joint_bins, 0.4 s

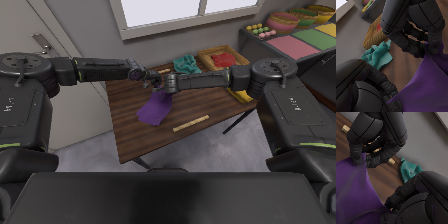R joints 86 19 -107 98 38 -74 93, 565 -16 858, 12 -7 -99, 99 1 12, 0, tips 14 34 103, 18 47 106, 4 46 105, -10 40 102, -23 41 92. L joints 93 32 -116 86 82 -22 11, 607 63 858, 12 -6 -99, -64 76 -13, 0, tips 14 -35 102, 18 -48 105, 3 -48 105, -10 -43 102, -23 -46 92. Torso joints 680. Base. Head 0 58. Camera 124 0 1336, 53 0 -85, 0 -100 0

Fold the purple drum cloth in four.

150 107 102 149 133 112 167 0 128 128 128 128 128 128 128 128 128 128 128 128 128 128 128 122 161 138 171 61 124 176 0 128 128 128 128 128 128 128 128 128 128 128 128 128 128 128 125 128 128 128 128 128
